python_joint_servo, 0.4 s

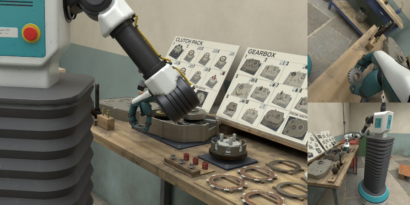R joints -16 41 123 58 -67 -32, 340 -275 70, 1 0 -100, 64 77 0, 39, tips 15 18 124, 24 73 125, 6 72 125, -10 41 57, -21 40 52. Torso joints 453. Base. Camera -1245 -417 534, 97 6 -23, 7 -100 3
arm.servo_j([-0.273, 0.716, 2.144, 1.013, -1.174, -0.554])
arm.gripper.move(0.039)
arm.move_thumb(0.015, 0.018, 0.124)
arm.move_index(0.024, 0.073, 0.125)
arm.move_middle(0.006, 0.072, 0.125)
arm.move_ring(-0.010, 0.041, 0.057)
arm.move_little(-0.021, 0.040, 0.052)
torso.move(0.453)
base.move(0.000, 0.000, 0.000)

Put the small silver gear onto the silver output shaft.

arm.servo_j([0.109, 0.656, 1.918, 1.110, -1.435, -0.658])
arm.gripper.move(0.024)
arm.move_thumb(0.016, 0.036, 0.121)
arm.move_index(0.023, 0.064, 0.124)
arm.move_middle(0.006, 0.064, 0.123)
arm.move_little(-0.021, 0.041, 0.052)
